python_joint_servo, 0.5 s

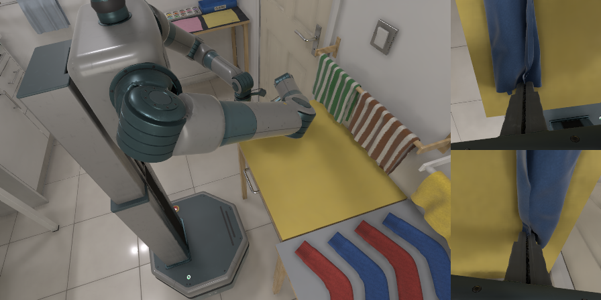R joints 60 -11 -98 55 39 -58 -94, 669 201 782, 44 14 -89, 1 99 16, 2. L joints 33 44 -72 121 44 -89 70, 390 208 780, 0 0 -100, -2 -100 0, 2. Torso joints 826. Base. Camera 132 -585 1641, 12 63 -77, 95 -30 -9
right.servo_j([1.042, -0.188, -1.707, 0.964, 0.688, -1.019, -1.645])
right.gripper.move(0.002)
left.servo_j([0.578, 0.773, -1.264, 2.117, 0.772, -1.551, 1.225])
left.gripper.move(0.002)
torso.move(0.826)
base.move(0.000, 0.000, 0.000)

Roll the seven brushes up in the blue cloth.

right.servo_j([1.038, -0.202, -1.706, 0.944, 0.682, -1.000, -1.649])
right.gripper.move(0.000)
left.servo_j([0.575, 0.792, -1.259, 2.120, 0.777, -1.540, 1.214])
left.gripper.move(0.000)
